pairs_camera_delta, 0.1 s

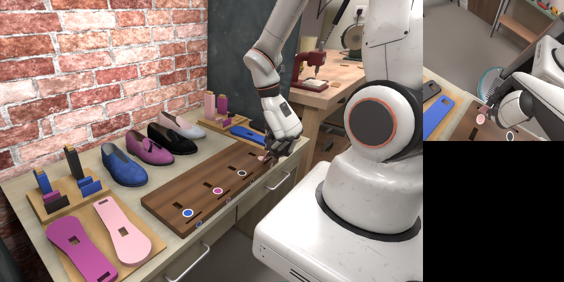R 199 25 822, -18 68 71, 70 60 -39, 0, tips 21 54 176, 34 74 178, 9 76 178, -15 60 80, -31 59 73. Base. Camera 495, 0 -88 -48

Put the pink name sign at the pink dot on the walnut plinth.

position x=+1 y=+1 z=+1 rotation rx=-0.5 ry=+0.8 rz=+0.0 thumb thumb_x=+2 thumb_y=+19 thumb_z=-6 index index_x=-3 index_y=-11 index_z=-4 middle middle_x=-1 middle_y=-9 middle_z=-4 ring ring_x=+0 ring_y=+0 ring_z=+0 little little_x=+1 little_y=+0 little_z=+0 | base forward=+0 left=+0 turn_left=+0.0
